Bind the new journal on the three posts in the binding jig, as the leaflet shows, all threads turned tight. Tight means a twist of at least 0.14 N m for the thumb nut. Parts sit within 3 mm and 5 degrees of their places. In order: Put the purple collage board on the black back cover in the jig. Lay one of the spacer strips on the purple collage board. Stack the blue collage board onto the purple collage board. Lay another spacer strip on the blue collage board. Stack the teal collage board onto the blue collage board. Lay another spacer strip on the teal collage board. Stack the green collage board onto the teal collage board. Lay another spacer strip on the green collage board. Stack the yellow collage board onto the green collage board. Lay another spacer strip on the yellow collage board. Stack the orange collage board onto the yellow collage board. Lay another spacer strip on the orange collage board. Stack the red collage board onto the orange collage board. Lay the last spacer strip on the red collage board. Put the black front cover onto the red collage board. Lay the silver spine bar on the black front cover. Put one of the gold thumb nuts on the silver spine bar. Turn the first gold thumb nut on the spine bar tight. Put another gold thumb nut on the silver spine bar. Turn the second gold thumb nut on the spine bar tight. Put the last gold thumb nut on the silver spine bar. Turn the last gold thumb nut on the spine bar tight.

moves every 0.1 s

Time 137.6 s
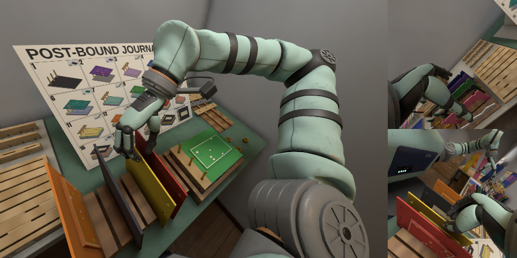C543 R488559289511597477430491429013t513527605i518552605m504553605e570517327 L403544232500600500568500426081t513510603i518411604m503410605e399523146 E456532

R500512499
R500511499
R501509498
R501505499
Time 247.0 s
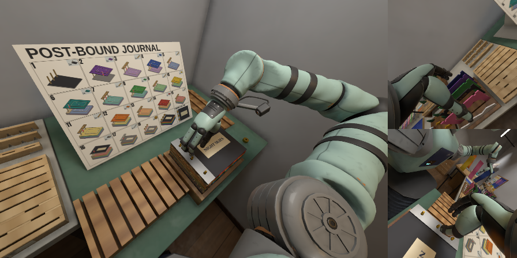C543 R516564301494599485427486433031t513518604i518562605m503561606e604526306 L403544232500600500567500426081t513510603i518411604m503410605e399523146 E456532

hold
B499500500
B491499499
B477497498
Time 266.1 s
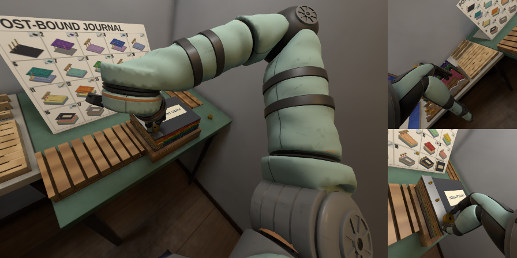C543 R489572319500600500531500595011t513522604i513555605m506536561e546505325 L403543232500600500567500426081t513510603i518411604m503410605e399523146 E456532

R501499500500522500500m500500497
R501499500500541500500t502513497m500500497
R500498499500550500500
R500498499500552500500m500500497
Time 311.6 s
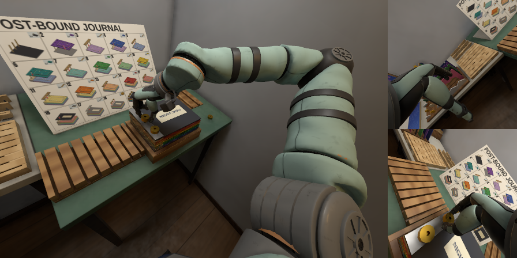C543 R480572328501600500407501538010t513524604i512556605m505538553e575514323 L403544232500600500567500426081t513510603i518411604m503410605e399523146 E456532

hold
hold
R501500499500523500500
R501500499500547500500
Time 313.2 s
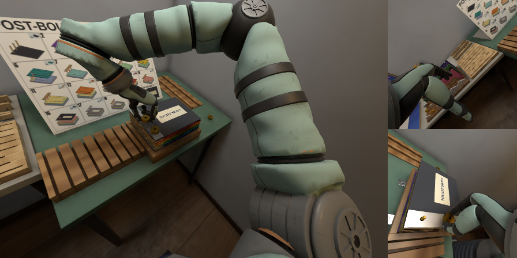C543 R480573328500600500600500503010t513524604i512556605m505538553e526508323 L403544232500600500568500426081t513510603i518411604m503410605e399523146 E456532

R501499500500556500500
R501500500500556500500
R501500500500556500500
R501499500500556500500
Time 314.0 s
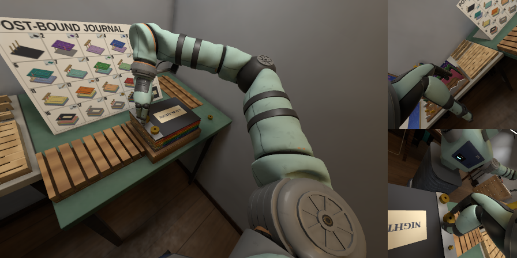C543 R480573328501600500489500401010t512524604i512556605m505538553e550528334 L403544232501600500567500426081t513510603i518411604m503410605e399523146 E456531

R501499499500557501500
R501499499501556501500
R502499500501556501500
R501499499500553501500
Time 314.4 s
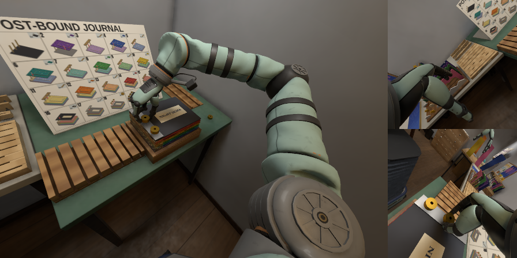C543 R480573328502600500417501444010t512524604i512556605m505538553e569527330 L403544232500600500567500426081t513510603i518411604m503410605e399523146 E456532

R501499499500532502500
R501499499500511502500
hold
hold
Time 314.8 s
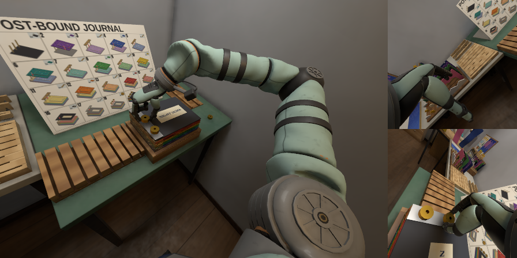C543 R480573328500600499404500471010t512524604i512556605m505538553e574526328 L403544232500600500567500426081t513510603i518411604m503410605e399523146 E456532

R501499499501499500500t502510498i502490498
Rt501503499i501497499
Rt500499500i500501500
R501499499500496500500t500499500
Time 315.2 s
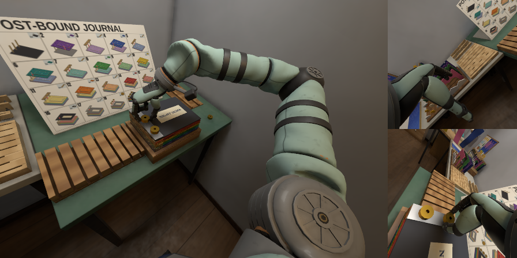C543 R480573328500600500405500470011t512523604i513557605m505538553e574526328 L403544232500600500567500426081t513510603i518411604m503410605e399523146 E456532

R501498499500476499500t500498500i500501500
R500497500500455500500t500498500i500502500
R499498500500446500500
R500498499500444500500e453502511
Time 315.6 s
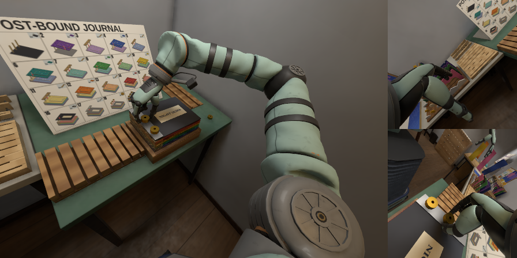C543 R480572328500600500435500424014t512522604i512560605m505538553e564529332 L403544232500600500568500426081t513510603i518411604m503410605e399523146 E456532

R500498499500443500500t500499500m500499502
R500498498500443500500t500498500m500500505
R500498498500443500500m500500505
R500498499501443500500m500500505
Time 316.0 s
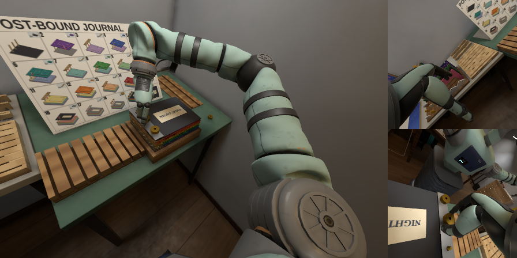C543 R480572328499600499516499401016t512520604i512560605m505537557e544526333 L403544232500600500567500426081t513510603i518411604m503410605e399523146 E456532

R500498499501444499500m500500502e456475488
R501498498501444499500t501499501m500500502
R501498498502443500500m500500502
R501499499502443500500
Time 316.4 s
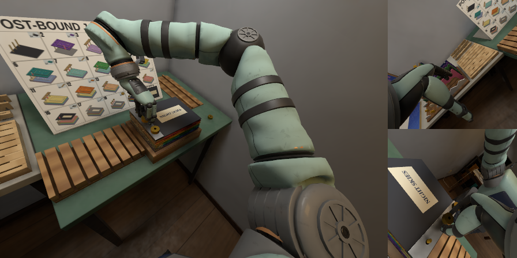C543 R480572328499600499585500448017t513519605i513560605m505537560e529515328 L403544232500600500568500426081t513510603i518411604m503410605e399523146 E456532

R502498500502443499500m500500502
R502498500501443499500
R502498500501443500500
R502498500501443501500
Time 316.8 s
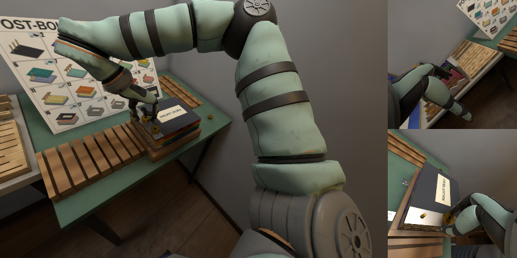C543 R480572328500600499595500531017t513519605i513560605m506537562e527505322 L403544232501600500567500426081t513510603i518411604m503410605e400523146 E456532

R502498500500443500500
R502498500500444500500
R501499500500445501500
R501499500500445501500
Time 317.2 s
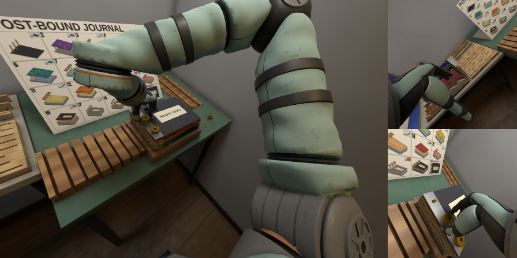C543 R480572328500600500538500593017t513519605i513560605m506537562e539501322 L403544232501600500567500426081t513510603i518411604m503410605e399523146 E456532

R502499500500444500500
R502498500499444500500
R502498500499445501500
R502499501499444501500
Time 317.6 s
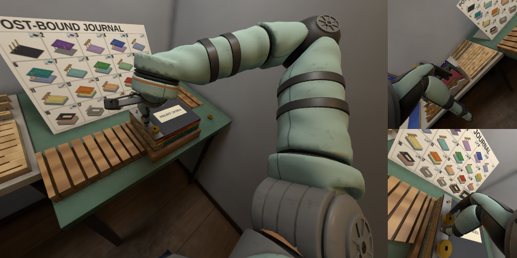C543 R480572328501600500455500589017t513519605i513560605m506537562e560507324 L403544232501600500567500426081t513510603i518411604m503410605e399523146 E456532

R502500501499444501500
R502501501499448501500
R501499502499468502500
R500498502
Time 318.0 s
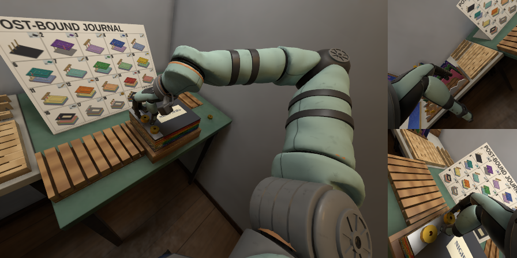C544 R480573328500600501407500538017t513519605i513560605m506537562e575515324 L403544232500600500567500426081t513510603i518411604m503410605e399523146 E456532

hold
hold
Rt500504500i500497500
Rt500506500i500495500
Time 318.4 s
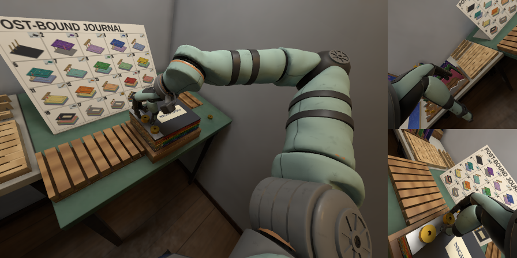C543 R480573328500600500407500537016t513519605i513560605m506537562e575516324 L403544232500600500567500426081t513510603i518411604m503410605e399523146 E456532

R501498500499501500500t500506500i500494500
Rt500506500i500494500
Rt500504499i501496499
Rt500508497i501492497m500500499
Rt501513496i502488496m500500497
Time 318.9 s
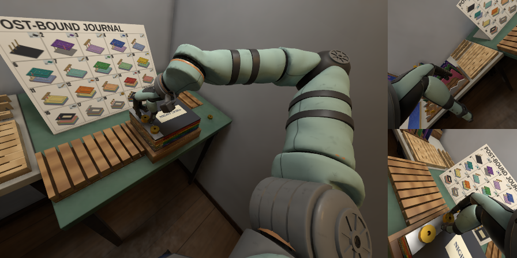C543 R480572328500600499408500538011t513523605i513556605m506537562e575516324 L403544232500600500567500426081t513510603i518411604m503410605e399523146 E456532

R500499499500504500500
R501499499500524499500i502488497m500500497
R501498499500544499500m500500497e473483502
R500498499501554500500
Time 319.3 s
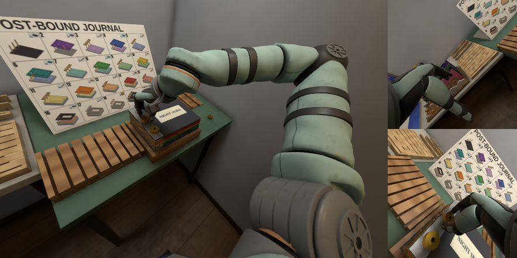C543 R480573328501600498426502567010t513524605i513556605m506537558e570512324 L403544232500600500568500426081t513510603i518411604m503410605e399523146 E456532

R500498499501557500500
R500499499501557499500m500500498e443477497
R500499499501557499500
R501498499501557499500
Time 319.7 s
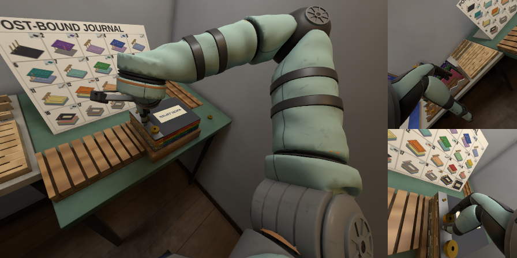C543 R480573328500600499503501600010t512523605i513555605m506537556e548503324 L403544232500600500568500426081t513510603i518411604m503410605e399523146 E456532

R501498500501557499500t503513496m500500498
R501499499500557499500
R501499499500557499500
R501498499500557499500
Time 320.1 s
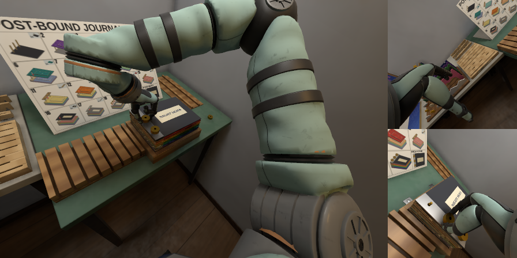C543 R480573328500600499578501563010t512523604i513555605m506537554e531503322 L403544232500600500568500426081t513510603i518411604m503410605e399523146 E456532

R501499499500556499500
R501499499500556499500
R501498500500556499500
R501499500500556500500
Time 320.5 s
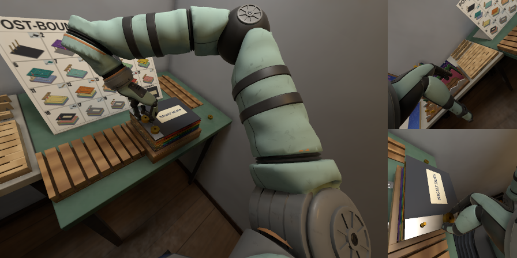C543 R480573328500600499598500481010t512524604i513555605m506537554e526510324 L403544232500600500567500426081t513510603i518411604m503410605e399523146 E456532

R501499500500556500500
R502499500500556500500
R502499500500556500500
R502499500500556500500
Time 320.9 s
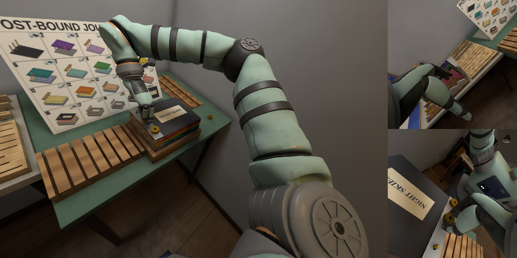C543 R480573328500600500550500413010t512524604i513556605m506537554e536522332 L403544232500600500567500426081t513510603i518411604m503410605e399523145 E456532

R502499500500556500500
R502499499500556500500t504512497m500501499
R501499499500556500500
R501498500500557501500e547501496
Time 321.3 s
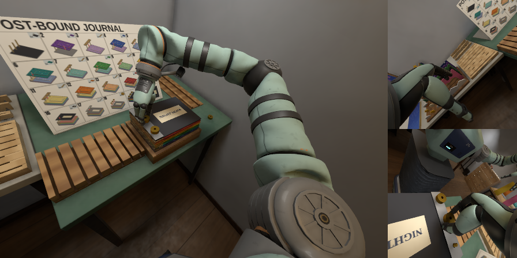C543 R480573328502600500468500405010t513524604i513556605m506538553e554529334 L403544232501600500567500426081t513510603i518411604m503410605e399523145 E456532

R502498500501557501500
R502499499501557501500
R501499499500553501500
R501498499500532502500
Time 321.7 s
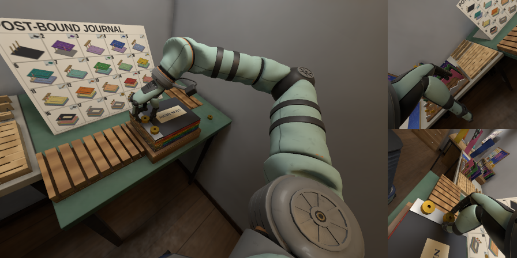C543 R480573329502600499408501462010t514524604i513556605m506538553e572527330 L403544232500600500567500426081t513510603i518411604m503410605e399523146 E456532

hold
R500498498501501501500
hold
Rt501510497i501490497
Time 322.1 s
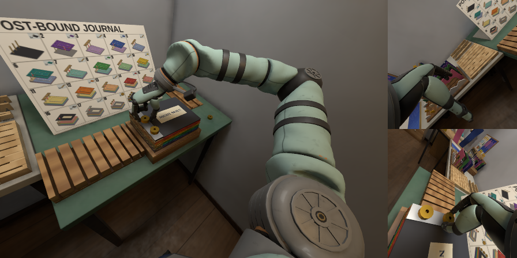C543 R480573328500600499404500471010t514524604i513556605m506538553e574527328 L403544232500600500567500426081t513510603i518411604m503410605e399523146 E456532

Rt501506498i501494498
R501498499500500500500t500505499i500495499m500499501
Rt500503500i500497500
Rt500501500i500499500m500501500
Rt501500500i501500500m500501499
Rt501499500i501501500
R501499499500487500500t501498500i500502500
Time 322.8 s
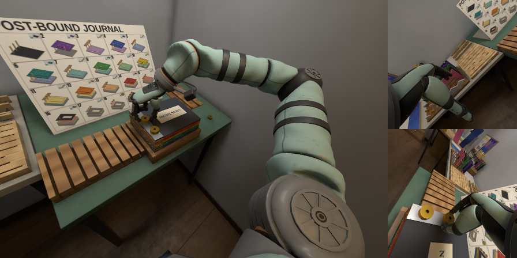C543 R480573328500600499405500468013t514522605i513558606m506538553e574527329 L403544232500600500568500426081t513510603i518411604m503410605e399523146 E456532

R501497499500464500500t501497500i500502500
R500497500500449500500t500498500i500502500
R499498500500444500500t500498500m500499502
R500499499500443500500t499499500i500500499m500499505e451500509
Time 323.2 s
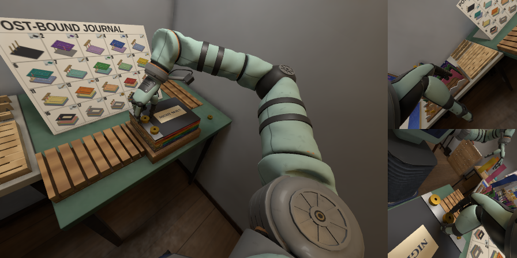C543 R480573328500600500453500412017t514520605i513560606m506538553e561530333 L403544232500600500567500426081t513510603i518411604m503410605e399523146 E456531

R500499498500443500500m500498506
R500498498500443500500m500499506
R501497498500443500500m500500504
R501498498501444499500t499500500m500500503
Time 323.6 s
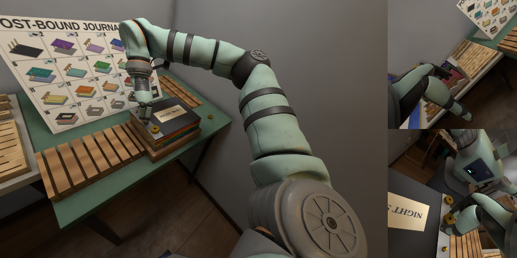C544 R480572328499600499537499407016t514519605i513560605m506537560e542526333 L403543232500600500567500426081t513510603i518411604m503410605e399523146 E456532

R501498498501444499500i500500501
R501498498501443500500m500500502
R501498499501443500500
R501498499501443500500
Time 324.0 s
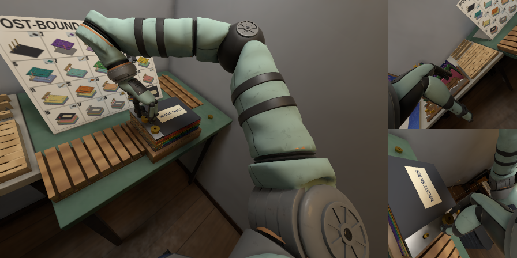C543 R480572328499600498594500467016t513519605i513560606m506536562e528515327 L403543232500600500567500426081t513510603i518411604m503410605e399523146 E456532

R502498499501443500500
R502499500502443500500
R502499501501444500500
R502498500500444500500
